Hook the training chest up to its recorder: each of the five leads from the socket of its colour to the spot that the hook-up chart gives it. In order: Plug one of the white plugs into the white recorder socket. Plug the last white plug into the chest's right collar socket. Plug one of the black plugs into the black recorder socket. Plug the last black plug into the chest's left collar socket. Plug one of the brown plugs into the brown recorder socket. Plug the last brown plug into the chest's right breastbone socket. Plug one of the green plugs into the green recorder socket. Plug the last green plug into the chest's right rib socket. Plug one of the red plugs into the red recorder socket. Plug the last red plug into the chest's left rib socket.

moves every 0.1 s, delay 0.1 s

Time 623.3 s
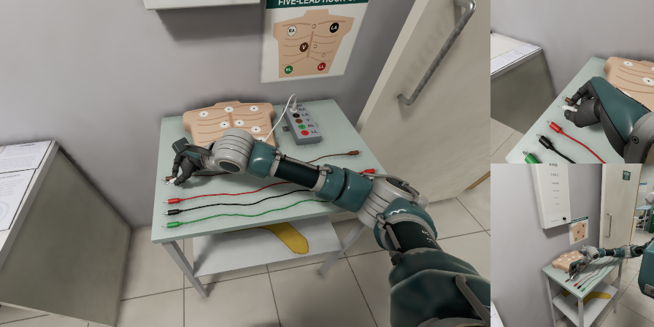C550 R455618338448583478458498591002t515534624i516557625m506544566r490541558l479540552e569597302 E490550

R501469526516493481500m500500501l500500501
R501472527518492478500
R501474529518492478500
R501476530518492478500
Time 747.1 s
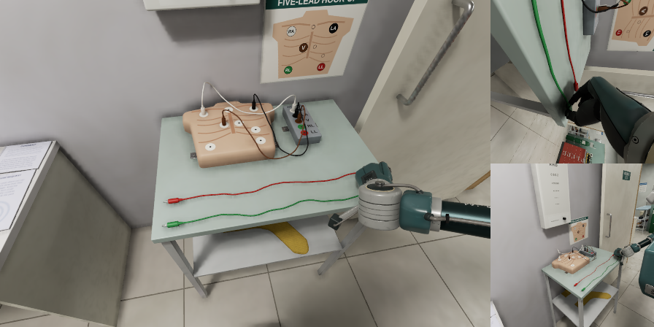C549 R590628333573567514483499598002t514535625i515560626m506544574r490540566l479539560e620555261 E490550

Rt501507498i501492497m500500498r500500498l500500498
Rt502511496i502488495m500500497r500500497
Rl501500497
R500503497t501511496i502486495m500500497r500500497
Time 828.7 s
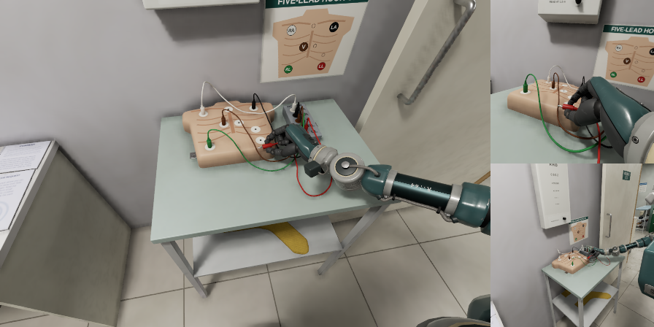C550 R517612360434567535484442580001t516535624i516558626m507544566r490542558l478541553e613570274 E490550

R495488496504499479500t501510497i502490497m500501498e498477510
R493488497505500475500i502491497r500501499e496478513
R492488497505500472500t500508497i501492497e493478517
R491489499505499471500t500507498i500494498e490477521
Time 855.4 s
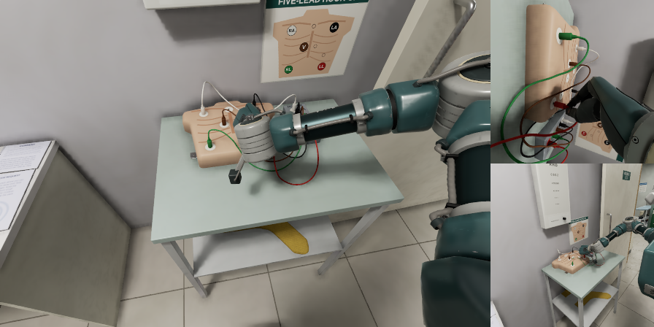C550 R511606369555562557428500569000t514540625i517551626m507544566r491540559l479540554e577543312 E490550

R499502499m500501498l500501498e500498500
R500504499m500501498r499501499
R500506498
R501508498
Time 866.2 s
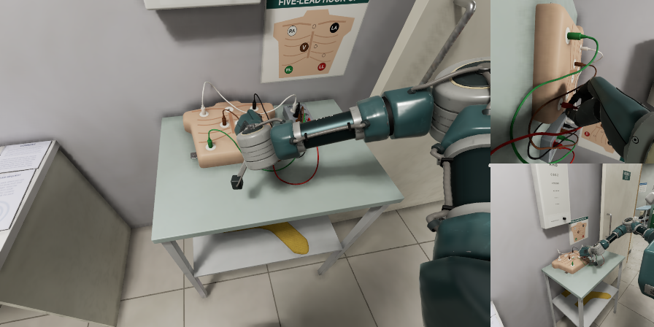C550 R512611369554562557428499569000t515538623i516559625m507545563r490543556l478541551e577545312 E490550

hold
hold
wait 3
R502507498498501499500t505530485i507467482
R502508498498503499500
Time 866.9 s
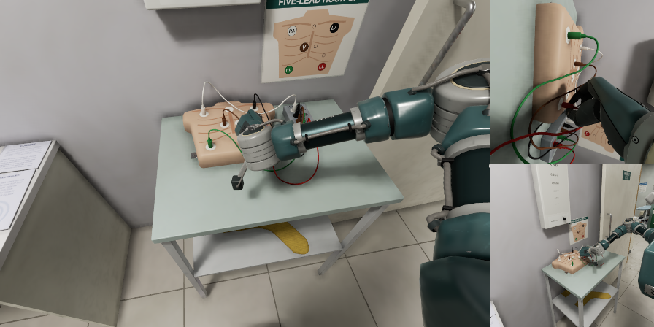C550 R512611369554562557428499569000t515538623i516559625m507545563r490543556l478541551e578545312 E490550

R502509498499506499500
R502510498499508499500
R502510498498511499500
R501510498498514499500e480505509
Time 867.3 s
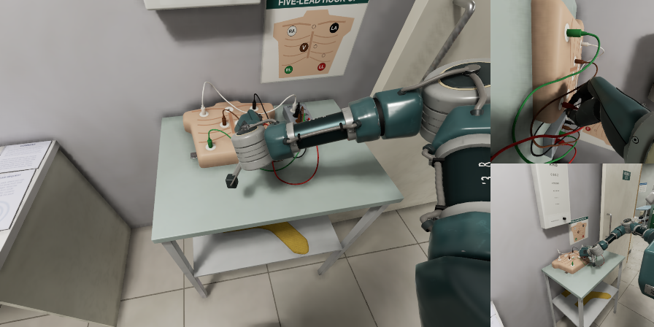C549 R512612369559561553434498575000t514538623i516559625m507545563r490543556l478541551e575546314 E490550

R501510498498515499500e478504509
R501510498498515499500t506531484i507466482
R502510498498514500500
R502508498498513500500
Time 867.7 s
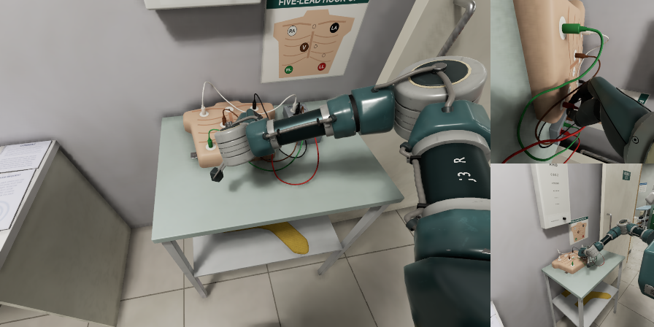C550 R512613369568562539451499587000t513539623i516560625m507545563r490543556l478541551e567547317 E490550

R502506497498510499500
R502506497499507499500
hold
hold
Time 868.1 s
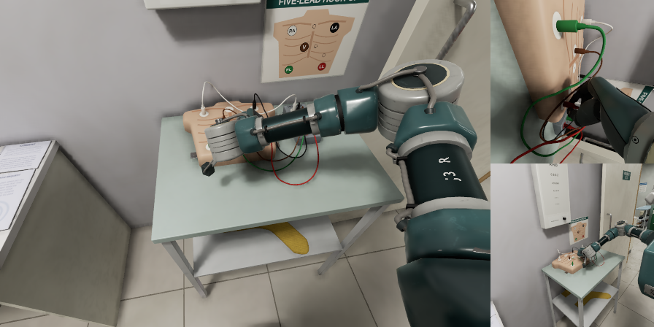C550 R512613369572562530462498593000t513541622i516560625m507545563r490543556l478541551e562549318 E490550

hold
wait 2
R500501498
R498497499
R498497499
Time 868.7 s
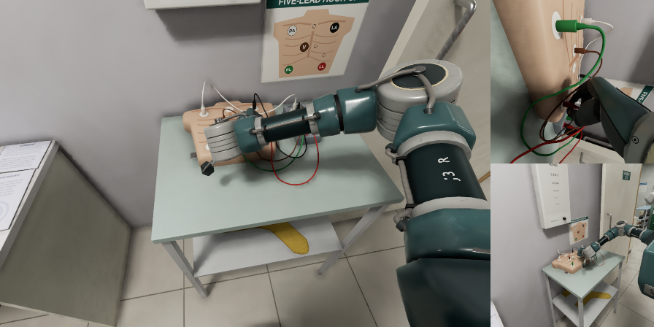C550 R512613369572562530463499593000t513540622i516560626m507545563r490543556l478541551e562549318 E490550

hold
R499499498t504521491i505473488m500500502r500499502l500500501
R499500498t502504499i502489496m500498504r500499503l501497503
Rt501492502i500502500m499499507r500498508l501497506
Rt501490502i499503500r500499505l501498507
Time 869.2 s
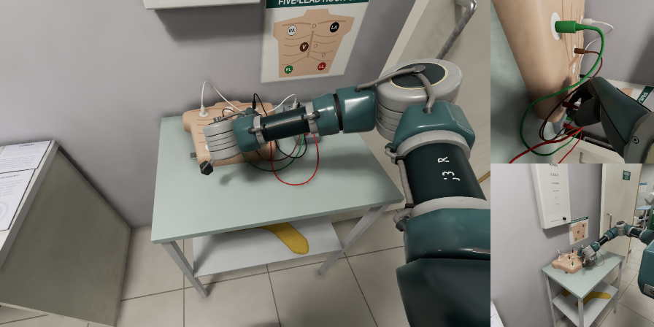C550 R512612369573562530463500593000t514539623i516561626m507544566r490541558l479540553e561549318 E490550

Rt501490502i499503500m500500503l500500505
Rt500494501m500500502r500500502
Rt500499500i500501499m500500502r500500502
Ri500500499m500500502r500500502
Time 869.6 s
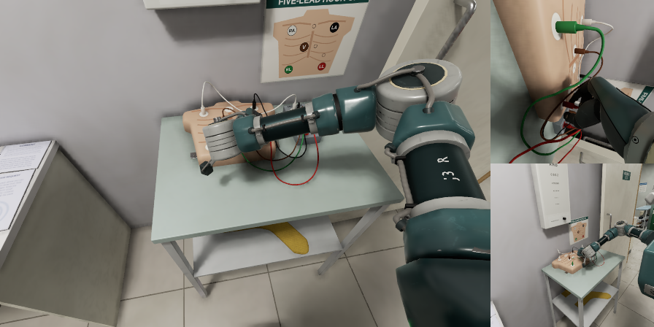C550 R512612368573562529463500593010t515529625i515564626m506544570r490541564l479539559e561549318 E490550

Ri500499500m500500502r500500502
Rm500500502
R499499499m500500502
R495495499
R490490498
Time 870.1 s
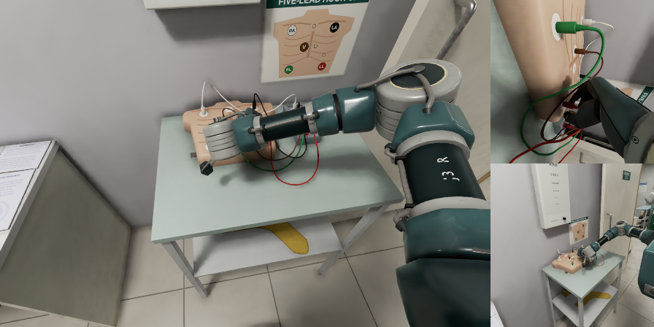C550 R512612368573562529463500593009t515530624i515564626m506543573r490540566l479539559e561549318 E490550

R485481495
R481472491e487487502
R483463482e491479500
R488458472
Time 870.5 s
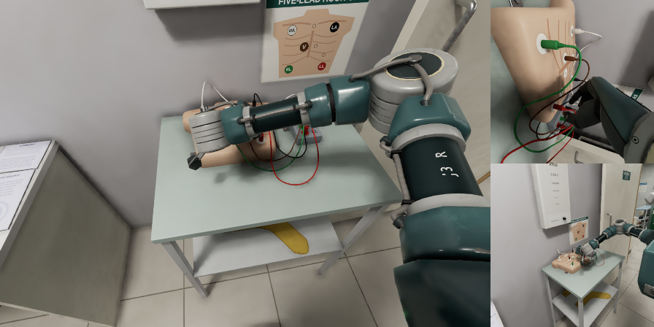C550 R505603366573562529463500593008t515530624i515563626m506543574r490540566l479539559e558546319 E490550

R495457463e501475496
R500460460e501465493
R503467464e500458490
R504475470e498459488
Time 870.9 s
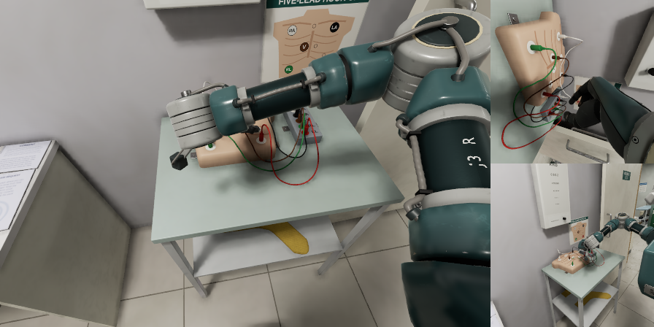C550 R504586352572562530462499593008t515530624i515563626m506543574r490540566l479539559e557534317 E490550

R503483478499501499500e498472491
R502489486e499483494
R501495493e500492497
R500498497e500496498
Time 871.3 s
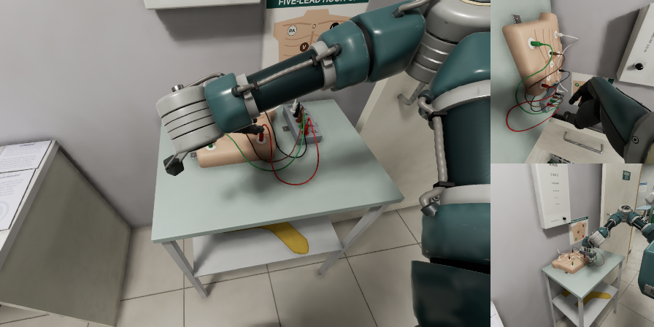C550 R505580344573562529463500593008t515530624i515563626m506543574r490540566l479539559e557521314 E490550

hold
hold
hold
hold
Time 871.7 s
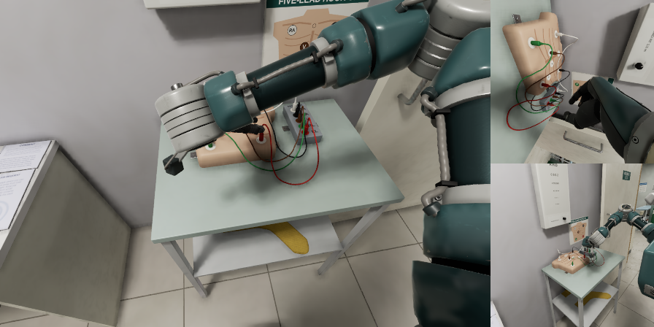C550 R505579344573562529463500593008t515530624i515563626m506543574r490540566l479539559e556520313 E490550

hold
hold
hold
hold
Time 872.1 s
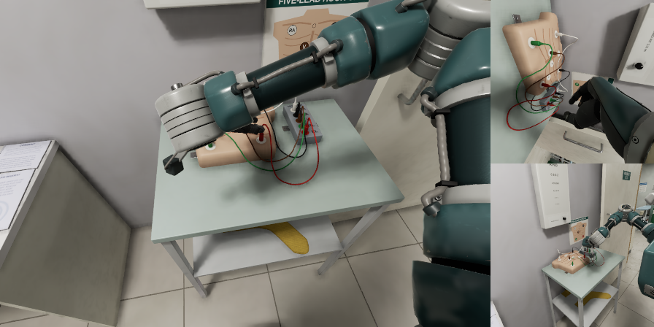C550 R505579344573562529463500593008t515530624i515563626m506543574r490540566l479539559e556520313 E490550

hold
hold
hold
hold
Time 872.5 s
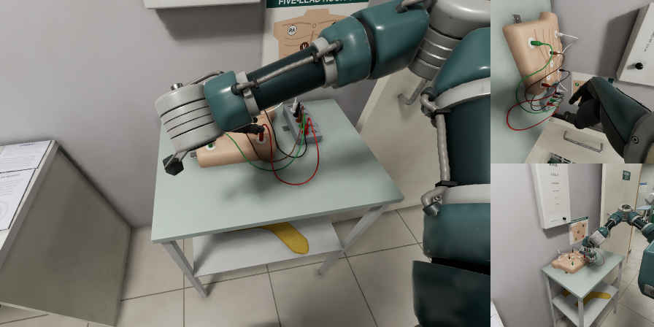C550 R505579344573562529463500593008t515530624i515563626m506543574r490540566l479539559e556520313 E490550

done
